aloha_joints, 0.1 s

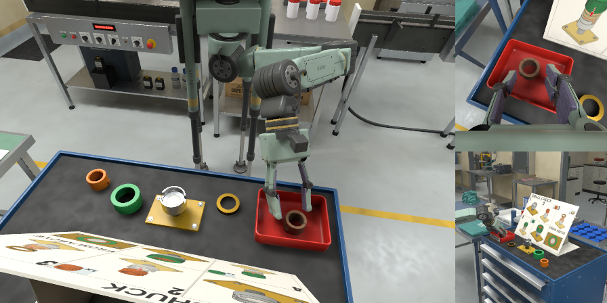R joints -65 104 72 110 105 78 -56, 819 79 43, 66 9 -75, 13 -99 -1, 54. Torso joints 584. Base. Camera 1113 -79 504, -70 7 -71, 8 100 2
[-1.134, 1.814, 1.250, 1.916, 1.832, 1.368, -0.983, 0.45, 0.584, 0.000, 0.000, 0.000]

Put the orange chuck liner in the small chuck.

[-1.131, 1.815, 1.249, 1.912, 1.830, 1.369, -0.981, 0.47, 0.584, 0.000, 0.000, 0.000]
